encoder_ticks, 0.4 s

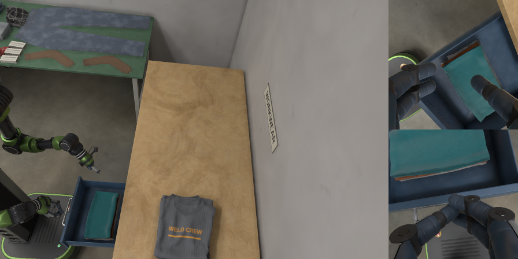R joints -28 -40 131 33 -48 100, 307 -79 852, 48 5 -88, -7 -99 -9, 0, tips 0 -2 144, 12 3 146, -12 4 145. L joints -6 -14 130 19 -70 148, 449 149 918, 20 0 -98, 79 -60 16, 41, tips 0 30 146, 12 -28 147, -12 -28 147. Torso joints 641. Base. Camera 885 -568 2432, 6 57 -82, 99 3 10
1729,1590,3542,2421,1502,3186,0,0,-2,144,12,3,146,-12,4,145,1978,1887,3526,2268,1253,3732,41,0,30,146,12,-28,147,-12,-28,147,641,0,0,2048

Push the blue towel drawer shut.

1522,1577,3467,2258,1617,3235,0,0,-3,144,12,2,146,-12,6,146,2029,1872,3562,2312,1225,3676,41,0,30,146,12,-28,147,-12,-28,147,641,0,0,2048
